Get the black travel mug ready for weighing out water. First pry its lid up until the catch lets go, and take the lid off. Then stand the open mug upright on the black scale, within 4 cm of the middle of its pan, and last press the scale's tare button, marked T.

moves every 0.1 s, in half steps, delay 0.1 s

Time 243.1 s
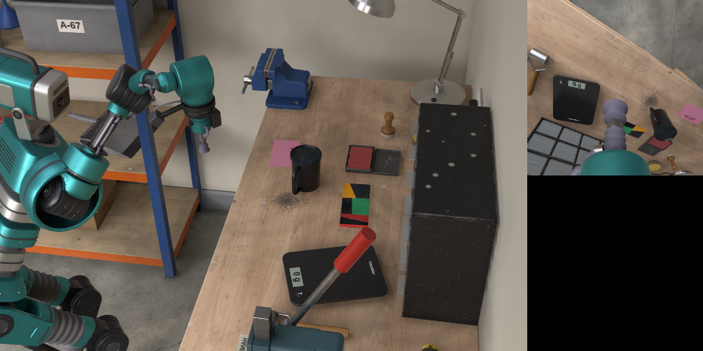C537 R459727575500600500444500583040e414716622

hold
R505504511498492494500
R515510529495480489500
R521516544491474484500
R522520546489472482500
R519522544487470483500
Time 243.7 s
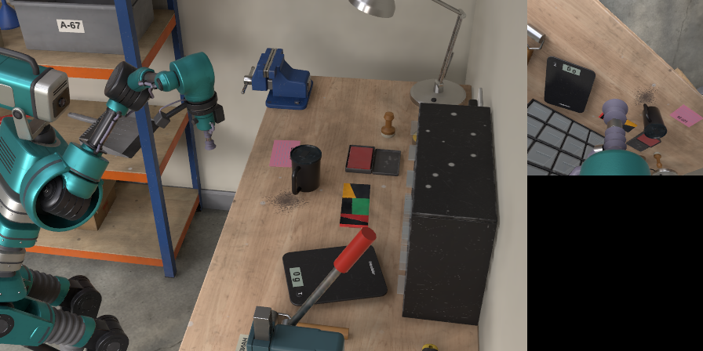C537 R462730582510599496432510573040e412717628

R519522544487470483500
R520524546487472483500e484534553
R517526545487472483500e492544552
R517526545485472484500e494552552
R519526542483472484500e512574549
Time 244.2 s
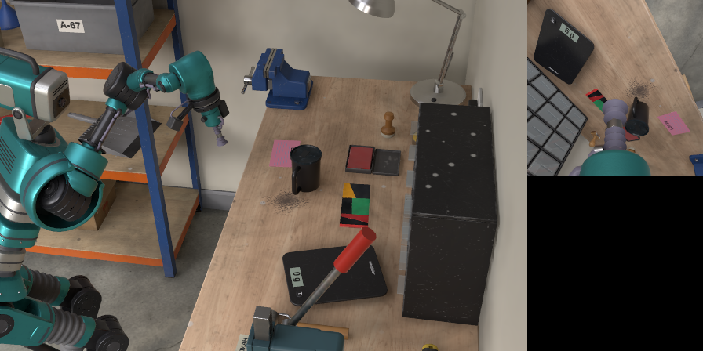C537 R467736594528595488418530549040e408726642

R519528542481472485500e532602545
R519530542481472487500e533610536
R517528543481472487500e524602526
R517528543480474487500e520594517
R519530542478474488500
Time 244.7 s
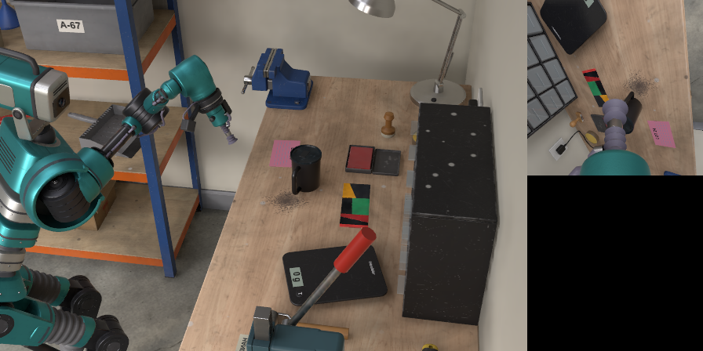C537 R472744606545587481414548520040e414751653

R518532541478474488500e507586508
R516530539477476486500e509592502
R518532539476476488500e502584499
R516532541476478488500e494572500
R516532541474478489500e489572499
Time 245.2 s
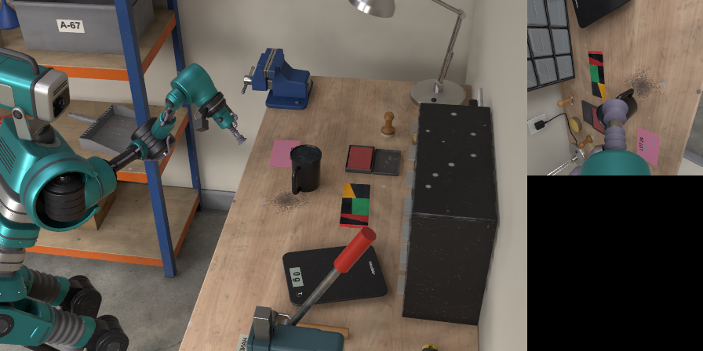C537 R476751617558577475419558491040e415774655

R518532541474478489500e486568496
R518534539474480489500e487566491
R518534539472480489500e492570481
R518534539470480490500e498572473
R519534536470482490500e501568466
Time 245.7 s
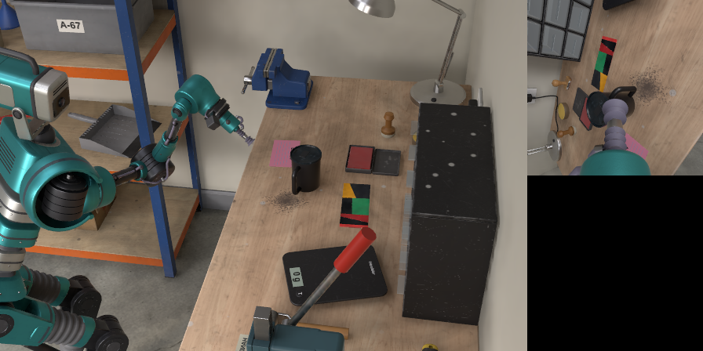C537 R481761629572562469431559457040e412794653

R519534536470484490500e503564462
R518534539470484490500e505560459
R517536537468484491500e505554455
R518536534469486493500e509548452
R521538536469486493500e506542457
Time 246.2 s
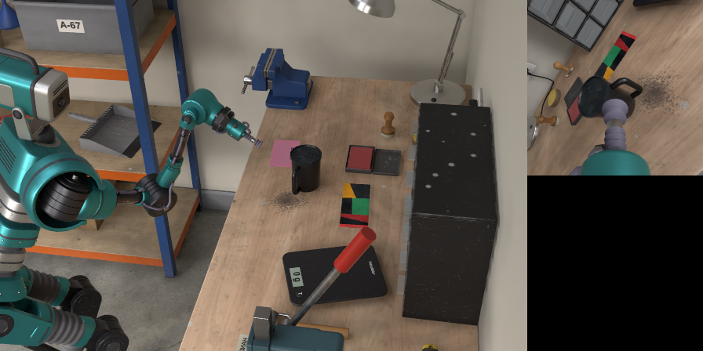C537 R486770638581546465443549434040e413811642

R520538534467488493500e499536467
R520538532466488491500
R522538531466490491500
R523540529466492491500
R524542526467492493500
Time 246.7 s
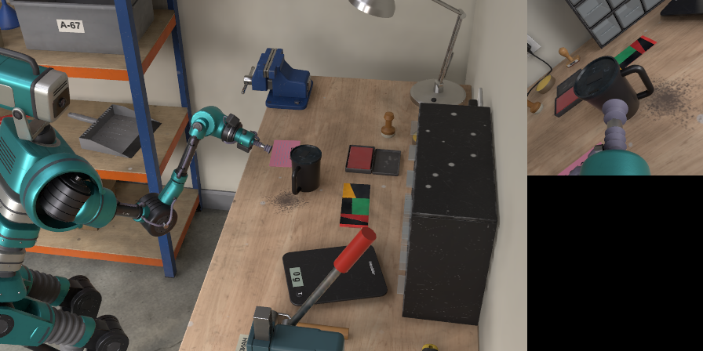C537 R492782648588526462455526414040e413820633

R525542522467492493500e492518479
R525540515467494493500
R525536507471496492500
R519524501480498495500
R506510500491498498500
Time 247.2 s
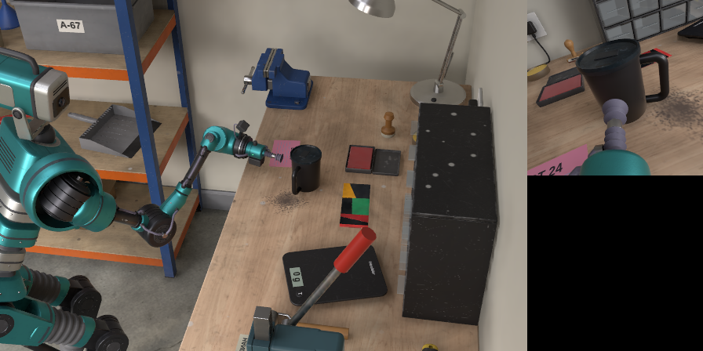C537 R499792653592509461461502408040e412825627

R500502500
hold
hold
R506498498
R517498493
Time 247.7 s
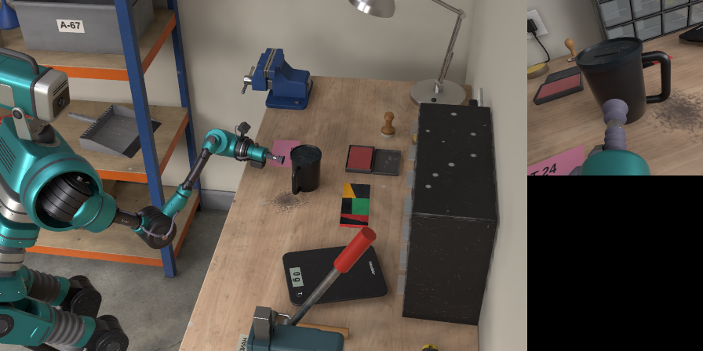C537 R499793652592508461461500408040e412825626

R524498489
R524500489502502499460
R520502490
R515500494500500500500
R511500495
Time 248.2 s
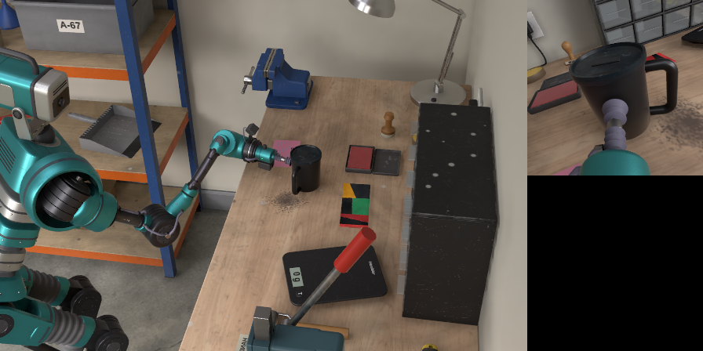C537 R505793650592508461460501408000e415823625

R507500496
R506500498
hold
hold
hold
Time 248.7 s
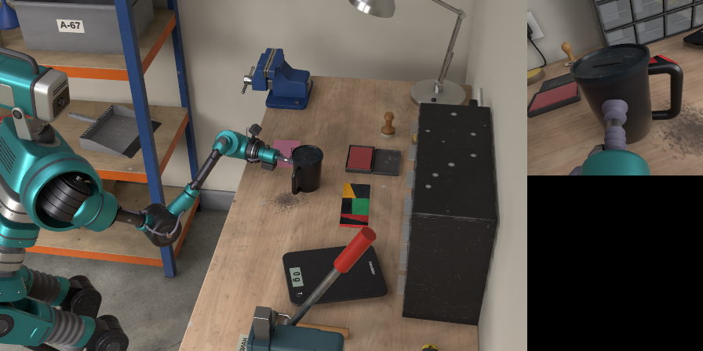C537 R507793649592508461461500408000e416823625

R500500500
R500496500
R500490500
R498482501
R498474501
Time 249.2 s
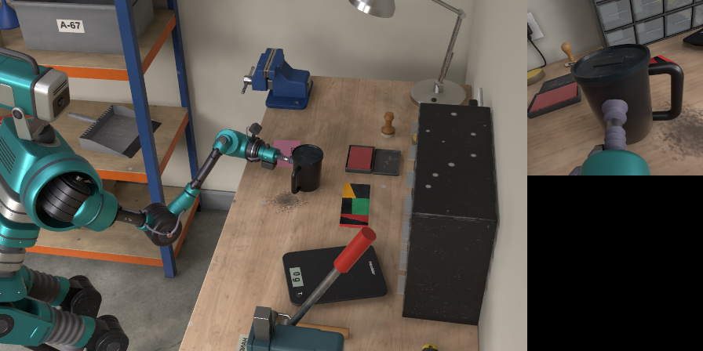C537 R507791649592508461461500408000e416822625

R500468500
R500464500
R500464500
R500472500
hold
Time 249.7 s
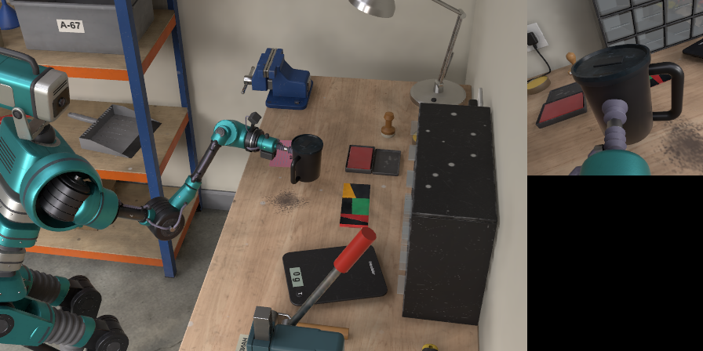C537 R507783649592508461461500408000e418819627

hold
R499498496500502500500e505500494
R492494481500514500500e506496498
R486490467500526500500
R484494459500534500500
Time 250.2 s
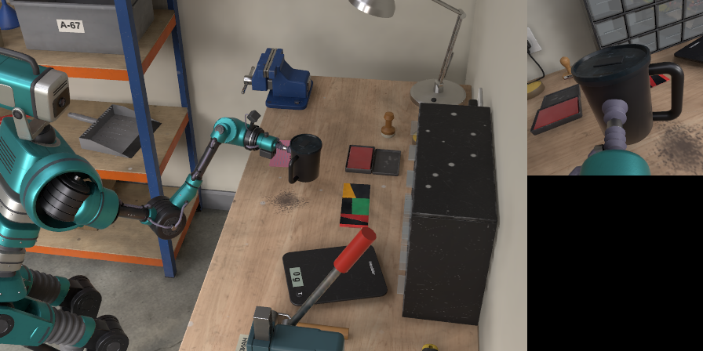C537 R506782646589508454454501411000e419818627

R482502453500538500500
R482510453500538500500
R483516455500538500500
R483522457500538500500
R484526461498536501500
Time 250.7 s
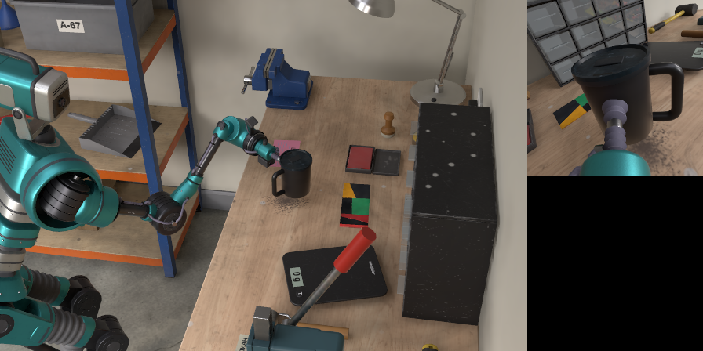C537 R501784634568509427426501432000e420816629

R488530472498526501500
R492532481500516500500
R495526489e501508489
R499518496500502500500
R500512500
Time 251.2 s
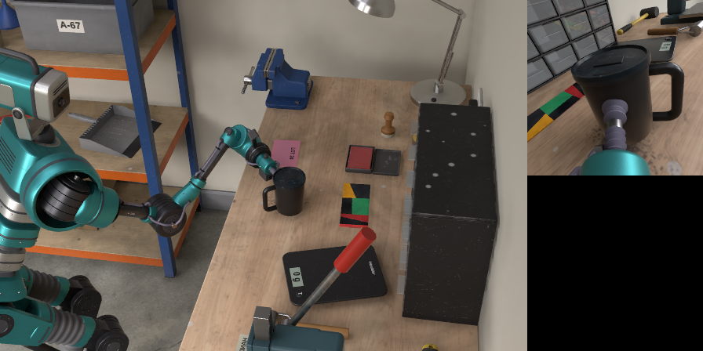C537 R499791628554508416416500446000e420817628

R500510500500500500530
hold
hold
hold
hold
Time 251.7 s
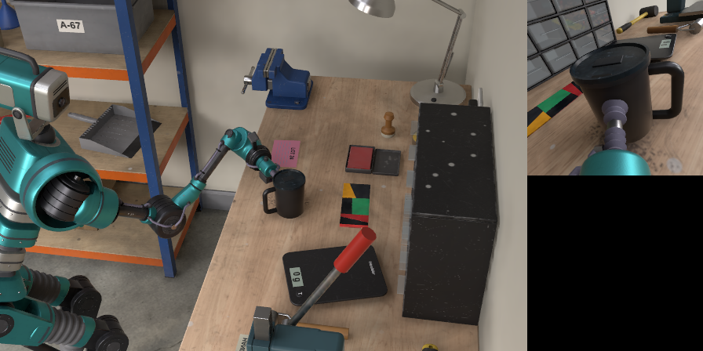C537 R499793628554508416416500446040e419818628

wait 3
R499500502
R495500506
R491498513503500503500
R487494520508500506500
R489486518518500511500
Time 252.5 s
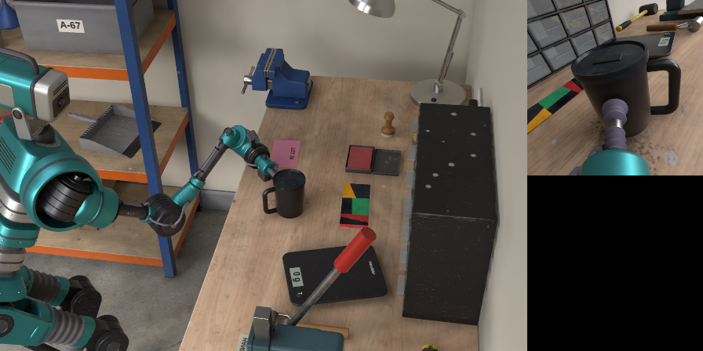C537 R497793630553511416416500446040e419817629

R491480511526500517500
R490478503531500520500
R490478501531500522500e497464538
R491478496531500522500e499462538
R492478494531500522500
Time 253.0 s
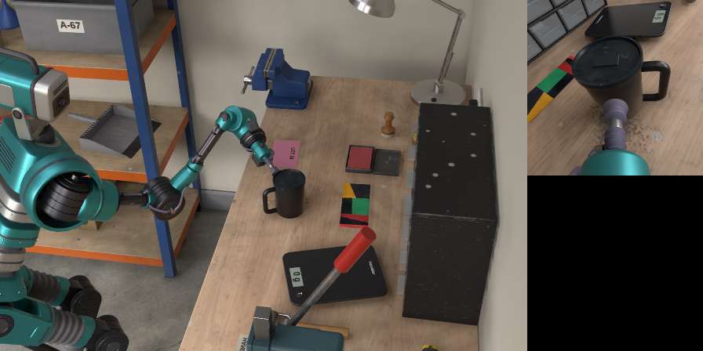C537 R495788632550537422416499446040e419810637

R493478490531500520500
R492480488531500520500
R494482485533500520500e508454521
R495482483533500521500e506448521
R493484483531498522500e510450514
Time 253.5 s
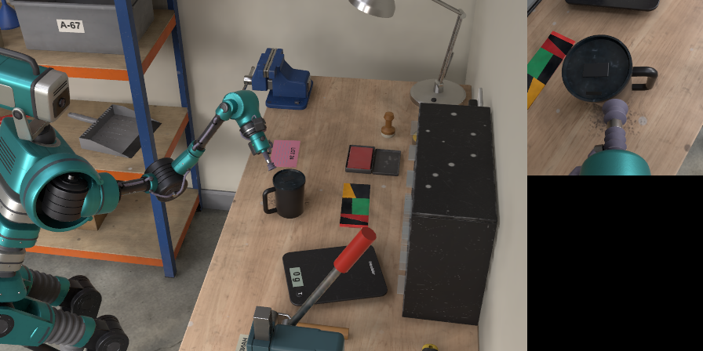C537 R493782629538571440416499446040e421799643

R494484481531498520500e508446514
R494486479531500520500e505438517
R494488481531500520500e506434513
R494490479531500520500e510434505
R494490479531500522500e509428502
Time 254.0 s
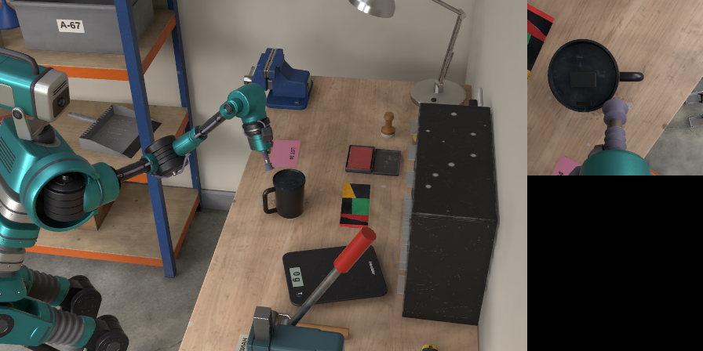C537 R491778623522591465417499445040e423783647

R495494476531500520500e513430494
R495498476531498520500e511434488
R496506480533498520500e510440485
R498512486530500518500e513448480
R498508492518500511500e507468488
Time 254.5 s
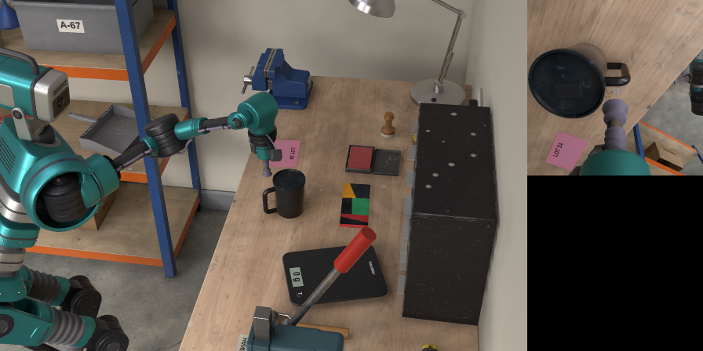C537 R490778618505600492417500444040e426765645

hold
hold
R502498499
R502504499
R499516502e492500509
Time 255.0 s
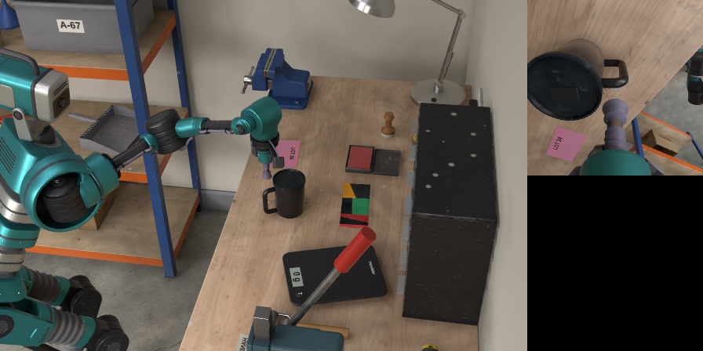C537 R490779617500600500417500444040e427760643

R497528505e491498511
R499530504e489500512
R500526500e490496509
R500518500e497492503
R500510500e497494503
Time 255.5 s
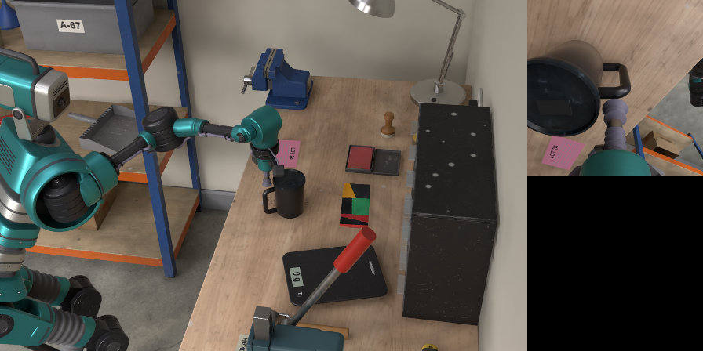C537 R489785617500600500417500444040e425760645

R502506501e500492500
R507502502e503488497
R509502502502502501500
R509502502506502500500e504480491
R506502500516500499500e504468486
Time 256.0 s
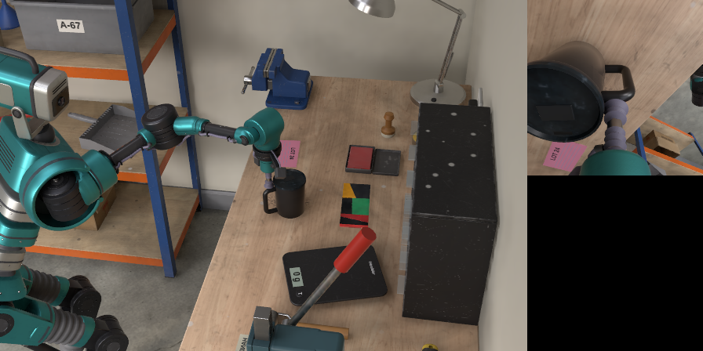C537 R490787618500600501417500444040e425758645

R501502502527500500500e505462482
R501506502534500501500e505464480
R501508504535500500500e506466477
R501508504534500501500e507464473
R500508506532500501500e507466473
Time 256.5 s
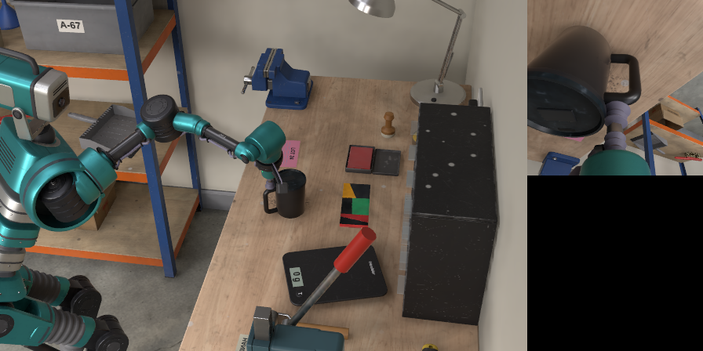C537 R491788619500597525417514446040e426748640

R499506504532500501500e507476475
R501504504532500501500
R502502501532500501500
R501500502530500502500e510482470
R497496497515500500500
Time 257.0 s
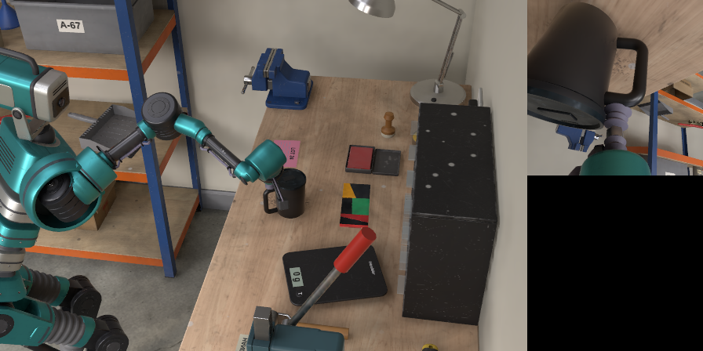C537 R491788620499583555417530453040e429742632

R495492489496500501500e494482493
R490492488482500501500e486484508
R488490489473500500500
R494480493471500500500
R507472496473500500500
